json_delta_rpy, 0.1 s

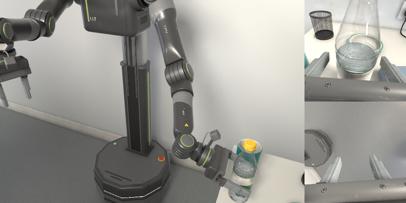R 676 26 288, 0 0 -100, 94 -34 0, 57. L 497 718 84, -7 95 -31, 100 7 0, 105. Camera 1107 703 673, -77 -38 -51, -43 90 -1

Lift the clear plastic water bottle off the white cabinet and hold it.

{"left": {"position": {"x": 0.0, "y": 0.8, "z": -0.3}, "grip": 0.92}}
